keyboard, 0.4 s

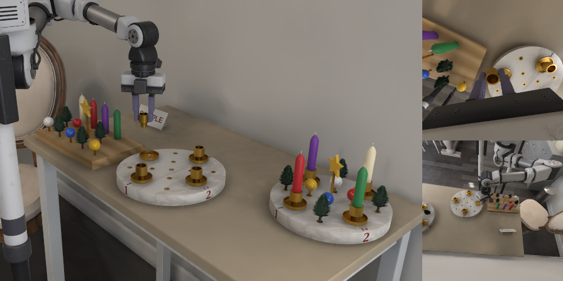R -164 447 1282, 1 100 0, 100 -1 -9, 28. Base. Camera 575, 2 37 93, 100 -5 0

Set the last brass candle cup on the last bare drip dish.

> d19 f40 s48 k1 q10 x28
